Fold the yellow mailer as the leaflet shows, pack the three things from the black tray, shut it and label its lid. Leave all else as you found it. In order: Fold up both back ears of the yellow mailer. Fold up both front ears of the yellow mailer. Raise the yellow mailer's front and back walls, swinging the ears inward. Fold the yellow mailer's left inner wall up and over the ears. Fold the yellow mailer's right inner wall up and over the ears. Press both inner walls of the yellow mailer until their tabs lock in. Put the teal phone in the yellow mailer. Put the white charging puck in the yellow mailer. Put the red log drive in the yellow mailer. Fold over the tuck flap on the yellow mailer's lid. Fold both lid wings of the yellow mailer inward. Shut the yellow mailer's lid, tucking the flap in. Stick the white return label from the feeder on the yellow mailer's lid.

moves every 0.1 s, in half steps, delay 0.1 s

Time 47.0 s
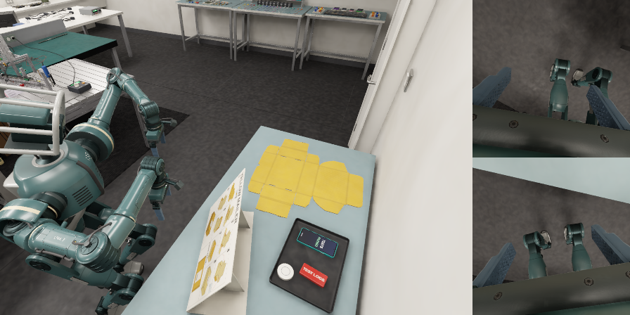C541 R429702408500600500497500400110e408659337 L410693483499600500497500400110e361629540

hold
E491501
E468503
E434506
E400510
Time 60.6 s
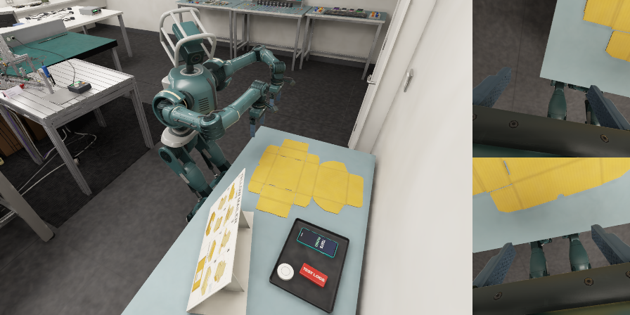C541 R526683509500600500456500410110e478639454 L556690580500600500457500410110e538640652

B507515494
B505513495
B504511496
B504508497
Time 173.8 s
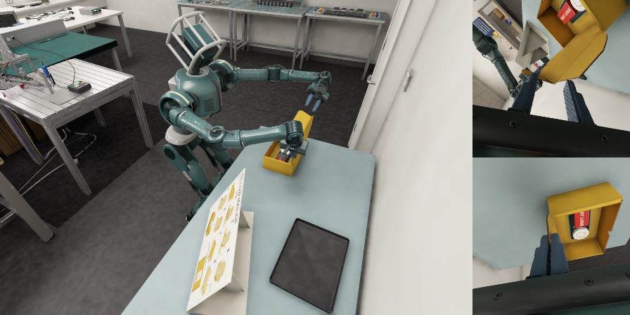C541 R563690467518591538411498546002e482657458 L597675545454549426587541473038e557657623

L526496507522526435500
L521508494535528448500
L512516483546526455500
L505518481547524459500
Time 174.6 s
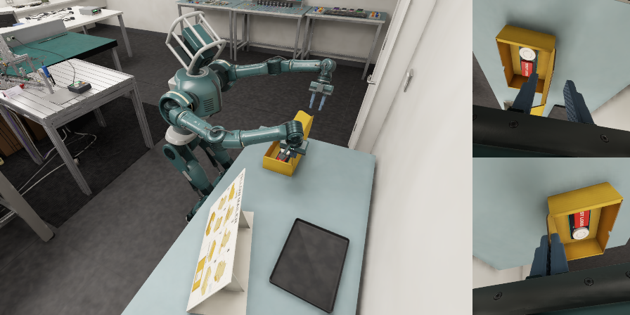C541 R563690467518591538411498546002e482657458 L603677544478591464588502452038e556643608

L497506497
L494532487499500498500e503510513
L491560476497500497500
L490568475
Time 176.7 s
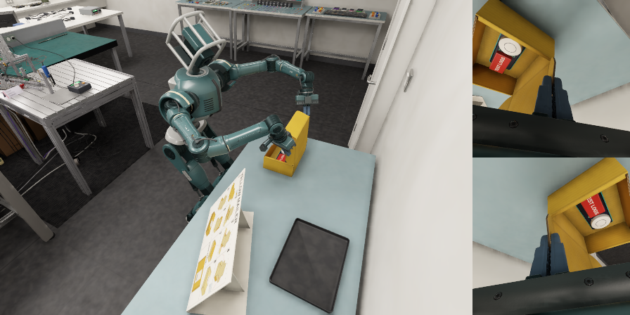C541 R557691472543588519447508584002e462662445 L592692541510588454600492506002e555647635

R488508523504552492500 L476506499493446498500
R488508523504552492500 L476506496493446498500
R491508523505552493500 L479508494492446499500
R493508523506554492500 L478508492492446499500
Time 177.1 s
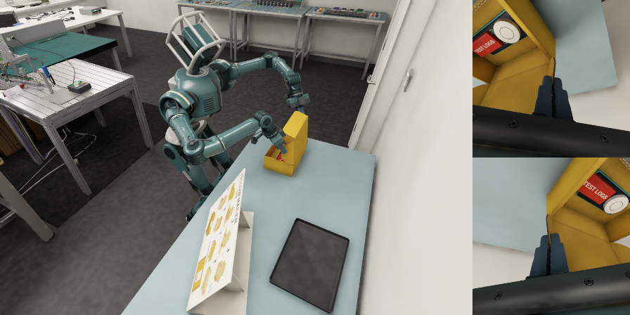C541 R554692477553585501483509598002e460663444 L586693540529584455590491543002e553644638

R496510524506554492500 L480506491490446500500
R498510523506552492500 L481506490490446500500
R499510524506552492500 L483506488490446500500
R500510523508554491500 L484506487487446500500
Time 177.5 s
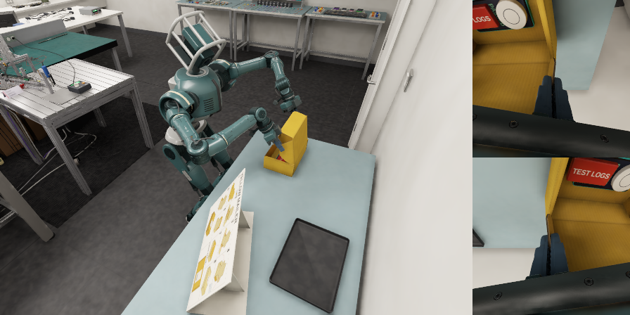C541 R553693482557580483521506598002e466664447 L581694538546581463568495573002e555643632

R503510523510554490500 L486506486487446500500e507492445
R502510519508550488500 L487508487486448499500
R493520516499532480500 L485518497483466485500
R482530512489514468500 L482528510482484471500
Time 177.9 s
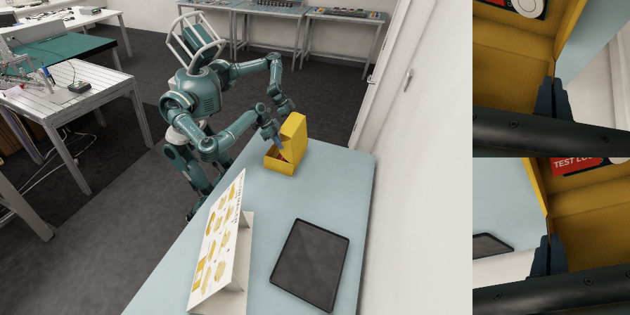C541 R554694487556577468551499586002e473665451 L578695535557577473541502591002e556642624

R476536509484504464500 L480534516481494464500
R477536506484502464500e479532494 L483534514484496464500
R483532504487502472500e486520496 L488528510486498470500
R489524506491502479500e507472499 L494522508491498479500
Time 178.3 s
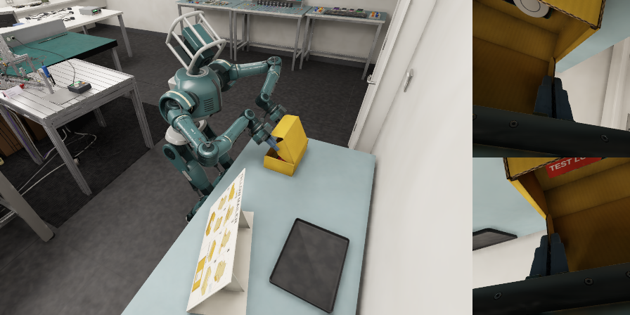C541 R549700490573553457554494584002e469673451 L573701537577553465538507592002e557651623

R492522506495502484500e528408506 L494520505492496484500e502508480
R493522503495500484500e545368523 L493520503492498484500e497448448
R492516496497500490500e534394526 L497514503496498488500e493428444
R494508492500500497500e514450514 L501504502e493454469
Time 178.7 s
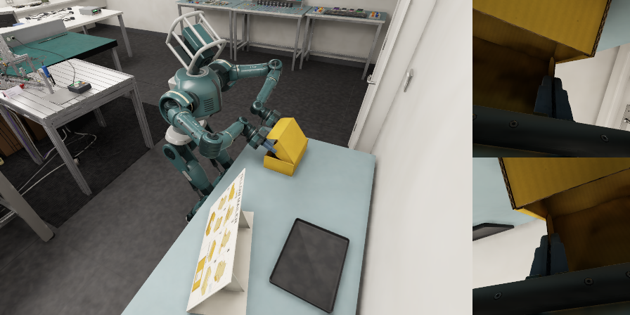C541 R548704491580539454553492584002e477652454 L571705538583540461539509592002e557644615

Le497488490
hold
L503504503501496502513
hold
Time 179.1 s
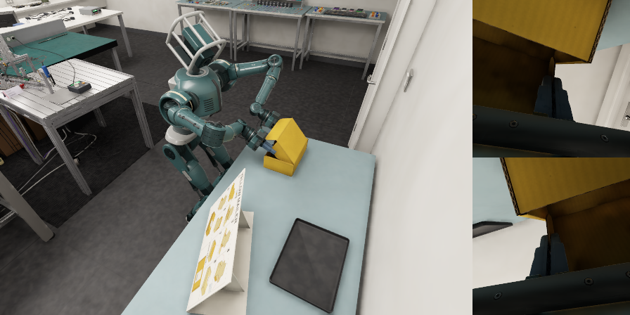C541 R547704491580538454553493585002e477650455 L571705538584539461539508592002e556643614

hold
hold
L500500500500500500500
L489494506502504499500
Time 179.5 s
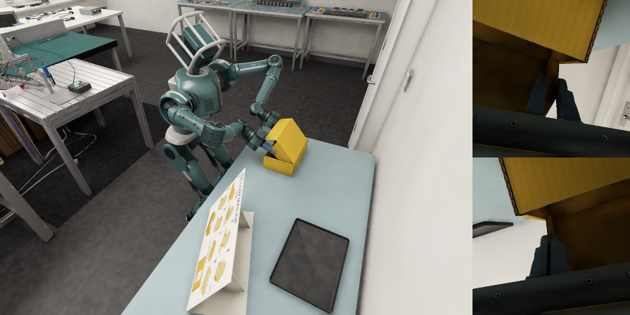C541 R547704491580538453553492584002e477650454 L572705538584539463537508592015e556643614

L476486515504506499500
L465480521506508498500
R500504497501502502500 L464478522507510497540
L479480522523526500540
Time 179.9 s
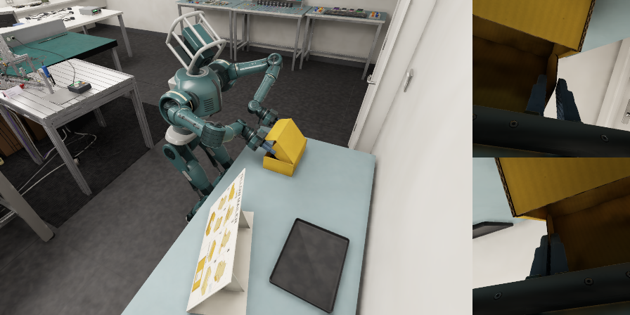C541 R547704491580538454553492584002e477651454 L566702541583539459542505591015e556640618

L502484524543548506540e476454613
L516486529556562509540e461460642
L514486527559568509540e448448617
L512484518552562507540e446428564
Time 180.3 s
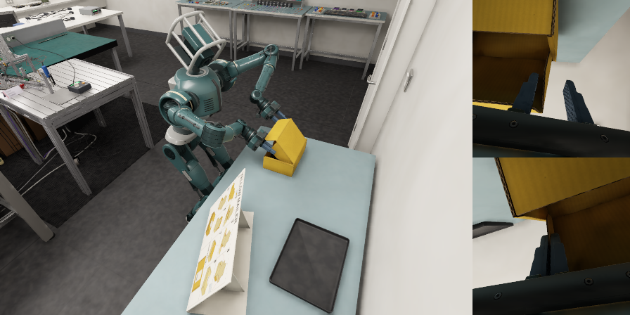C541 R547704491580538453553492584002e477651454 L566699547564557449571482568046e548630641

L509482511542552507532e451418519
L506484508538544505500e456416490
L508484506535540505500e464430478
L508484504535540505500e479458481
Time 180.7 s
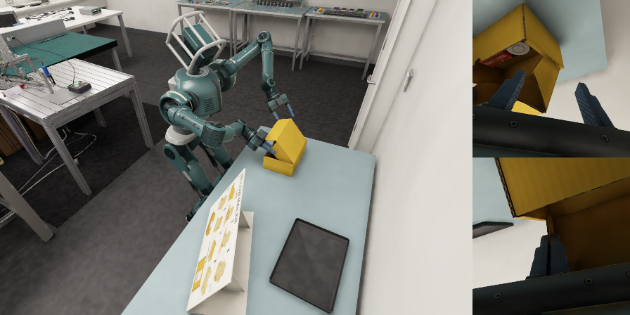C541 R547704491580538453553492584002e477651454 L569695550543575449590470531082e539614642

L508482501535538505500e500494490
L506484501535538505500e516522497
L506482498542548507500e531540488
L506476492552560507500e542542460
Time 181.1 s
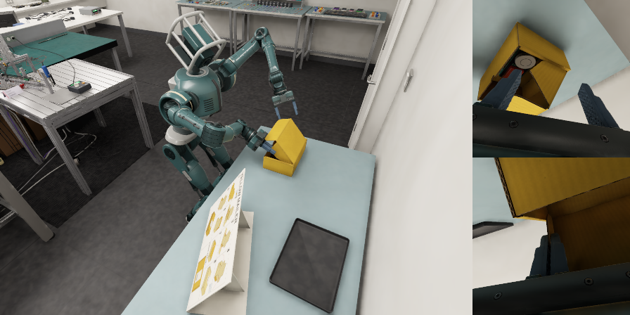C541 R547704491580538453553492584002e477651454 L571692550527588460595469497083e541617640

L503474485559568509500e538522423
L500474477562570509500e523498389
L494482461552550520500e514496368
L489492439538516534500
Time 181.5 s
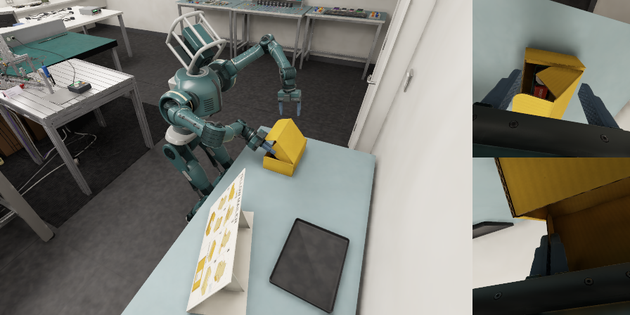C541 R547704491580538453553492584002e477651454 L572686546508599491582488444083e547619619

L485498425528492541500
L484500430524486539500
L485504440521486532500
L488506450517488527500
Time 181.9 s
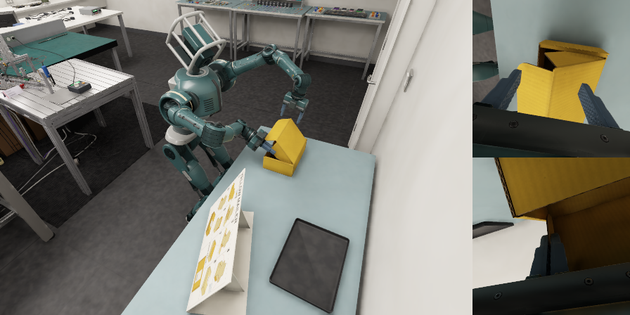C541 R547704491580538453553492584002e477651455 L568685532480597512582523448083e547628591

L489506455515488524500
L493504469510492515500
L497502487
L502498499500500500500
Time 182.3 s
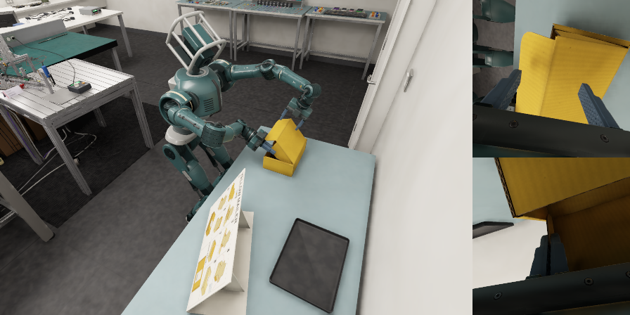C541 R547704491580538453553492584002e477651455 L566687524465592519581540456083e543637576

hold
L503500500
hold
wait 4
L495512504
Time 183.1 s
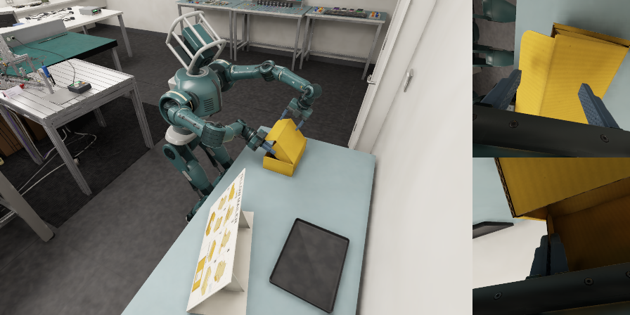C541 R547704491580538453553492584002e477651454 L566686524465592519581539456083e543637576

R502504499501502502513 L489524509499498498500
L486530511497498497500
R500500500501500502500 L488528510497498497500
R485490507500498503500 L491520505
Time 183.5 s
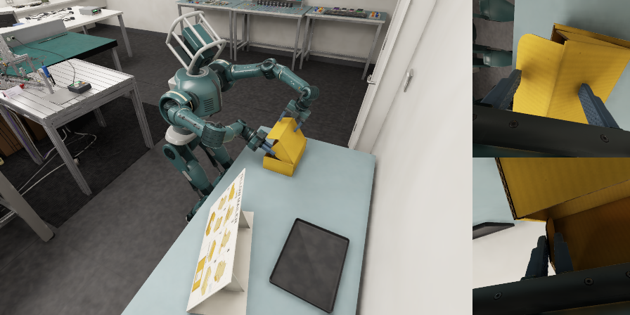C541 R547705491579539453554492584015e477651454 L564691526467593517582537456083e546635583

R469480515497496503500 L495512504
R461476519494494502500
R459476513494492508525
R459482482494486533500e446448472
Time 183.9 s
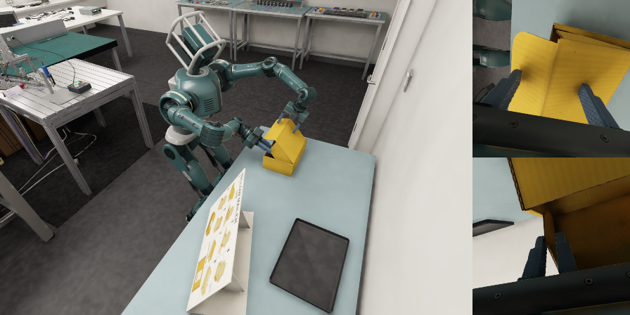C541 R540701494580539455550495586015e475648453 L563692526467593517582537457083e547635584

R458486452494476559500e401426454 L498502501502500499495
R460484438483462565500e379424456 L500506500497500490500
R464484439472450561500e388440470 L500510500490500482494
R468480441464442560500 L500512500488500479500e502466537
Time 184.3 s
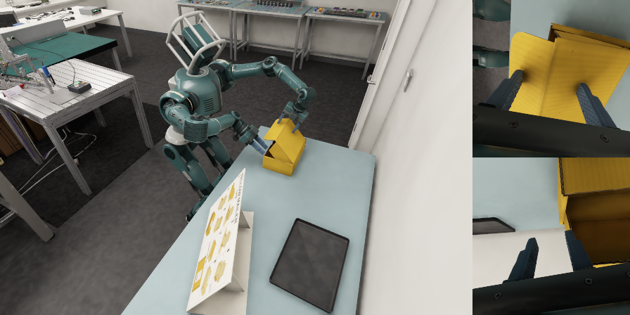C541 R532698484568564466528520594040e453634445 L563693526472595515584532456074e547632587

R468472441461440557500 L500514500488500479495
R464454439469442548500 L502514499490500478500
R459436440480446542500 L502514499490500478494
R455420441487446539500 L502512499487500477500
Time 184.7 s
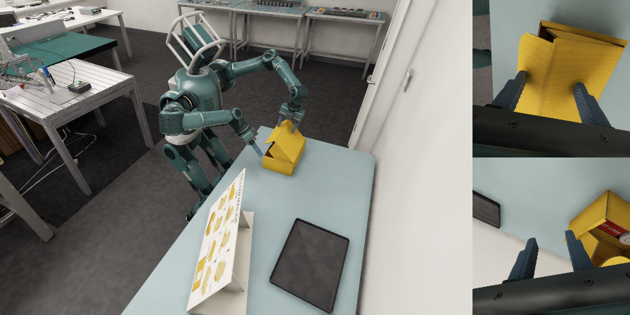C541 R526692474555579473483543589040e439627444 L563696526485599508587517454068e547627592

R453412445491446536500 L502514499488500479492
R453406445491444536500 L504514499490500478500
R452404444490442539500 L502514499490500478492
R451404442489440540500 L504514499487500477500
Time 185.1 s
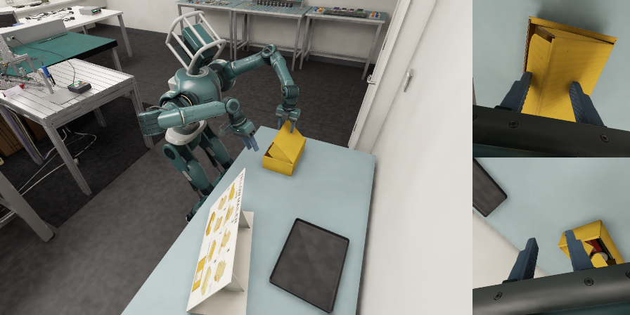C541 R515671460539591487436537567040e423627443 L564698526504600498588496453052e547622599

R451402439489440540500e507468515 L503514500487500477500
R455414426488450530500e504474512 L503518500488500476500
R463434407489466514500e494492505 L498522501488498476500
R472464386489482496500e478516495 L493526503488498476500e496492508
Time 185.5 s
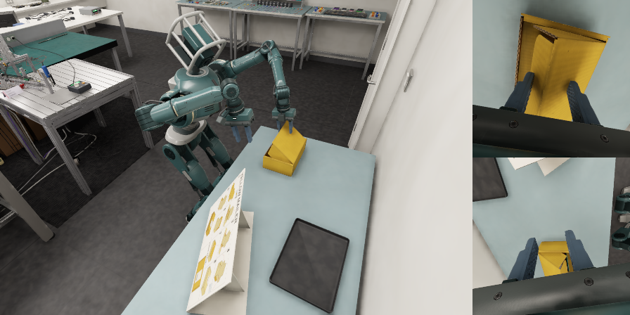C541 R505652446522597492409523534040e422623445 L564701526521597489586476455049e545617601

R482484376489496480500 L493528503488500476500e505506509
R487496374489502473500 L494528505488500476500e511512507
R489500372490504472500 L495528504490500478507e513518503
R492502373490504472500 L494524505500500497500e513522503
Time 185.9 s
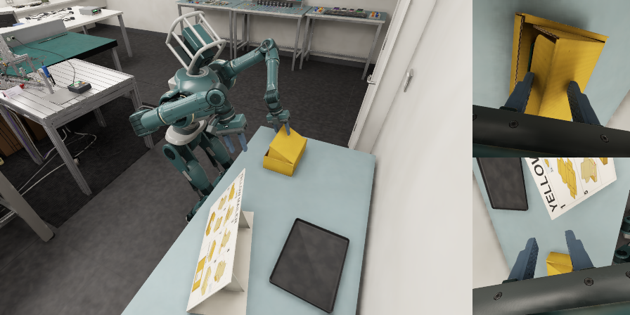C541 R501648420536592486412538529040e415630443 L562706527537591480580458458049e546619603

R491502371489504470500 L492514506513500526510
R491500371489504470500 L489508506520498538500
R492500373490504469500 L489508506519500536503
R492498380490504472500 L487510506517500533500
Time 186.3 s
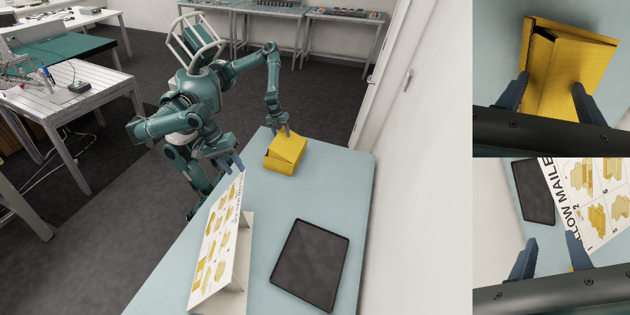C541 R498648393554582480423558528040e413637441 L560709528524596488585473455066e549624603

R492498388491504474500 L489508506515500531500
R495498424493504482500 L491506505514500530500
R501500466495502491500 L494506502516500529500
R503498495 L494514502514502527500
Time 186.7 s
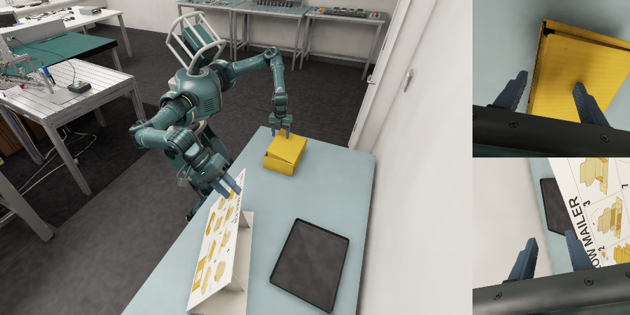C541 R496648374565571474434570526040e416638440 L558710529504600498589495454066e551630601

L496524501510502522500
L496524501507500515500
L498516501
L498510501
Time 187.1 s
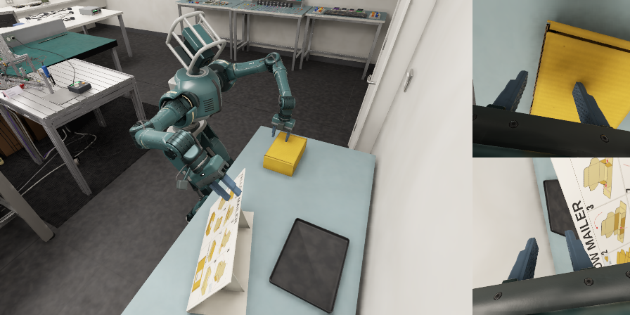C541 R497648374566571474434571526040e416638440 L558713529492600504588509454066e552635598

L500508500
L498508501
hold
hold
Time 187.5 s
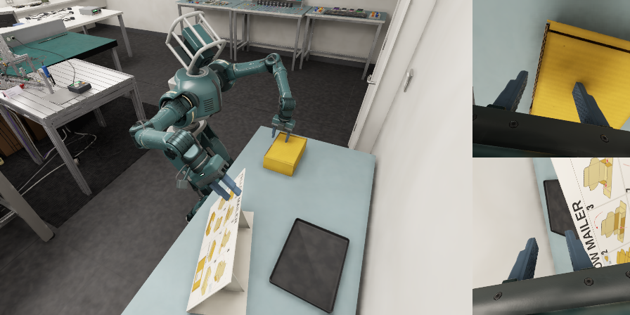C541 R497648374566571474434571526040e416638440 L558714529492600504588509454066e552635598

hold
hold
R504500499
hold
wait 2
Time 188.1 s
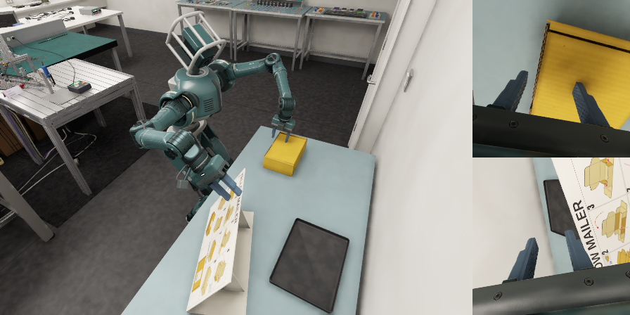C541 R497648374566571474434571526040e416638440 L558714529492600504588509454065e552635598

L510478497500500500500
L528452490497500497500
L561438476495500494500e490480485
L587446465495500491460
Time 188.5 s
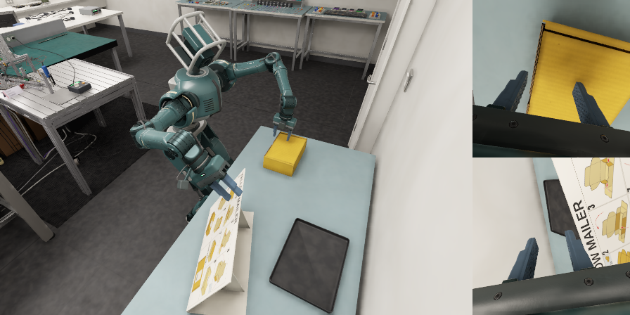C541 R497648374566571474434571526040e416638440 L562708528494600503588506454066e551632597

L601456459494498489460
L592468464494498489460
L556480480497500493460
L519492492499500496460
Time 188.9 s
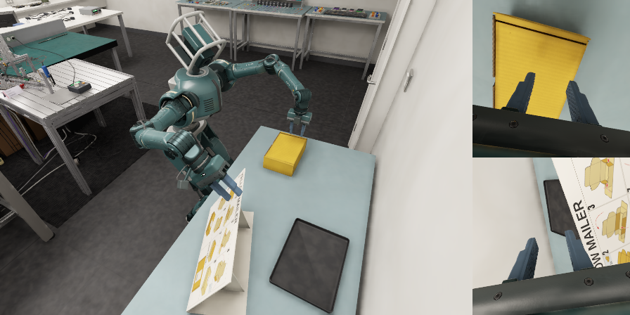C541 R497648374566571474434571526040e416638440 L581699520501600499589498455037e549635589

L502500499499500498467
L500502500500500500500
L501500502
L500500500
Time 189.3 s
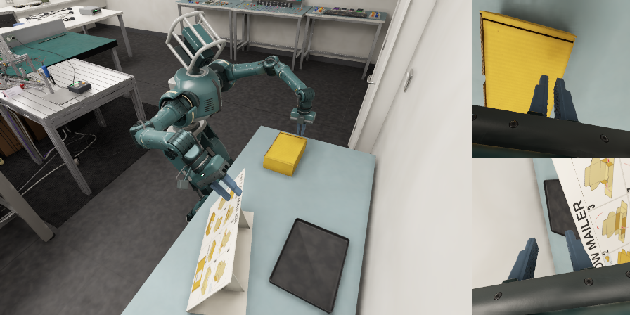C541 R497648374566571474434571526040e416638440 L582699520502600499589498454001e549635588

hold
hold
B500499500
B500496500
B500493500
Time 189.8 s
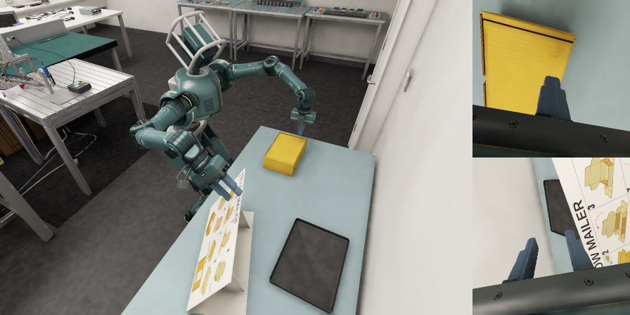C541 R497648374566571474434571526040e416638440 L582699520502600499589498454000e549635588

B500489500
B500485500
B500481500
B500478500
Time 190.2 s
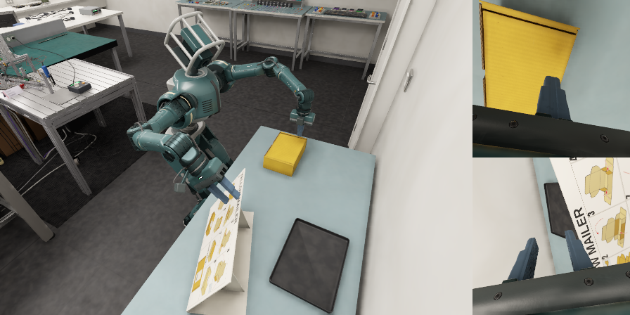C541 R495648369566571474434571526040e413638434 L579699515502600499589498454000e546635583

B501475500
B501471500
B500469499
B500467499
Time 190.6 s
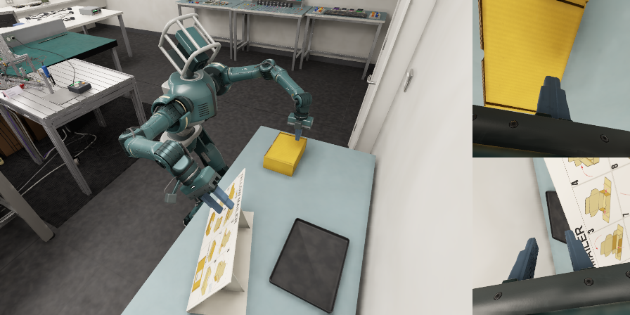C541 R490648359566571474434571526040e408638424 L575699505502600499589498454000e541635572

B500465500
B501463500
B501462500
B501461500
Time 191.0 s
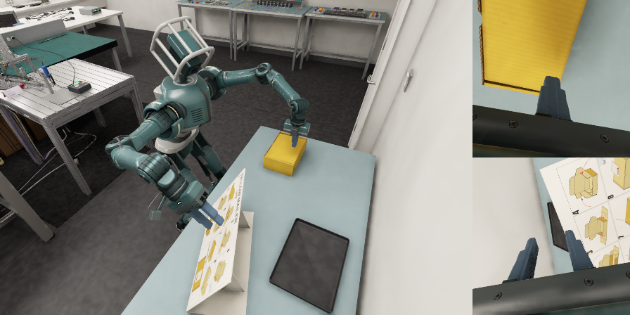C541 R484648347566571474434571526040e403638414 L569699494502600499589498454000e536635562

B500460500
B500460499
B500460499
B501461500
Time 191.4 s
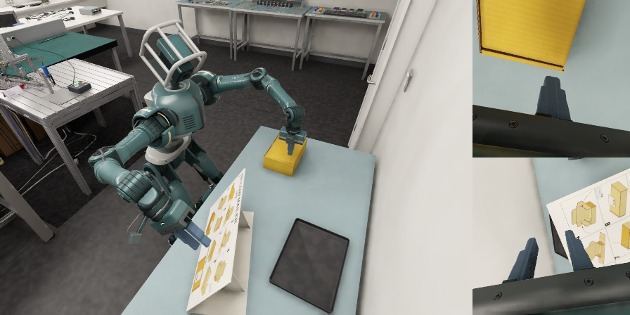C541 R475648330566571474434571526040e393638395 L560699476502600499589498454000e526635543

B501462500
B500463500
B500465500
B500468500
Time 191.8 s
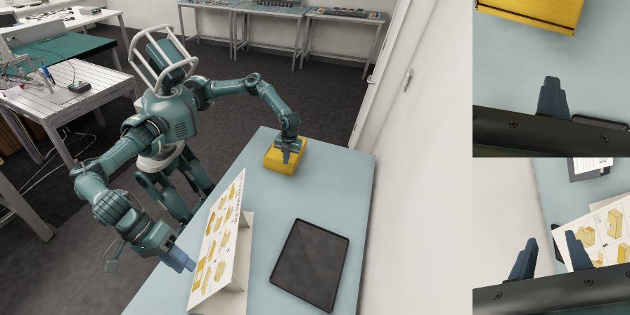C541 R468648316566571474434571526040e386638381 L553699462502600499589498454000e519635529

B501470499
B500473499
B500475500
B500479500
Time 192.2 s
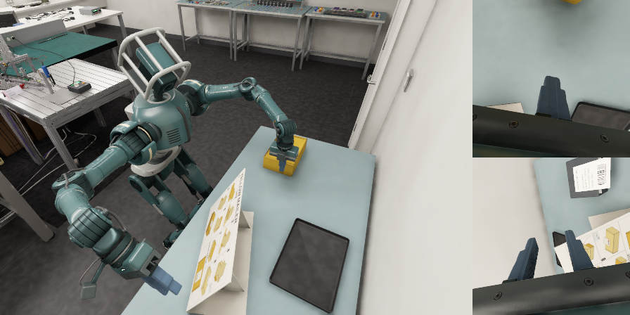C541 R462648305566571474434571526040e380638371 L547699451502600499589498454000e514635518

B501482500
B500486500
B500490500
B500494500
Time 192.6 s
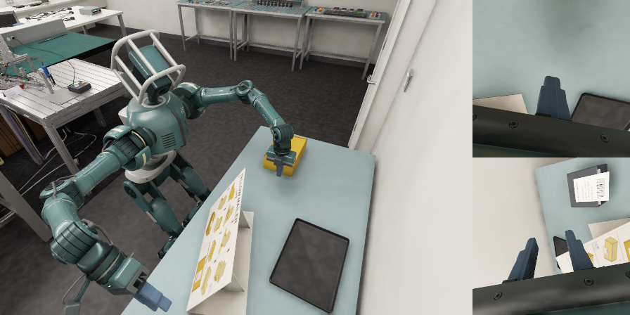C541 R459648299566571474434571526040e378638366 L544699445502600499589498454000e512635514

hold
hold
hold
R500500500
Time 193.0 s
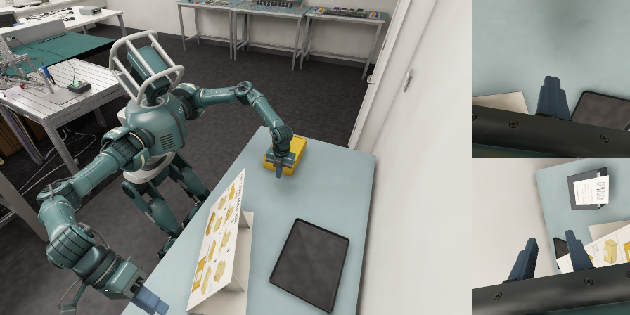C541 R458648298566571474434571526040e377638365 L544699444502600499589498454000e511635512

hold
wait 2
R499554496
R499610493
R497642490
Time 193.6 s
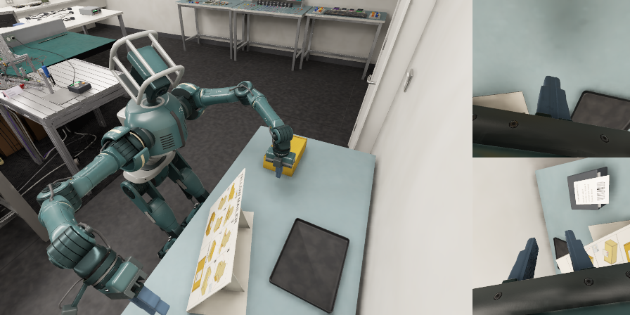C541 R459651298566570473434571526040e376640364 L544699444502600499589498454000e511635512

R498636491
R496634493
R496632493500502500500
R498624494
